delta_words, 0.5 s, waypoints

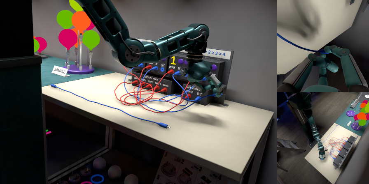R 312 253 866, 67 75 1, 74 -67 5, 21, tips 0 30 107, 12 7 150, -11 6 150. Base. Camera 367, 2 29 96, 100 -8 0

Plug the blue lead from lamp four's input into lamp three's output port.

R left 10 up 30 away 61 tipnear 6 ccw 32 tipright 4t500500500i477487483m523487483 B500500500
